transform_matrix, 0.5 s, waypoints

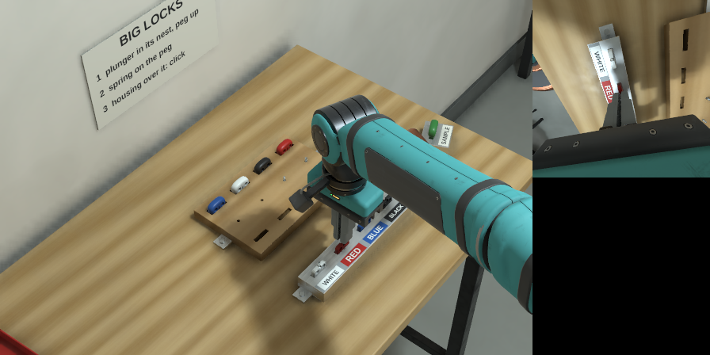R 567 5 59, 0 0 -100, 92 40 0, 3. Camera -210 479 1141, 63 -28 -72, -43 -90 -3
matrix: -0.402 0.916 0.000 0.567 0.916 0.402 -0.004 0.005 -0.003 -0.002 -1.000 0.059; gripper: 0.003

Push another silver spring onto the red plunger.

matrix: -0.401 0.916 0.001 0.567 0.916 0.401 -0.004 0.006 -0.004 -0.001 -1.000 0.057; gripper: 0.000
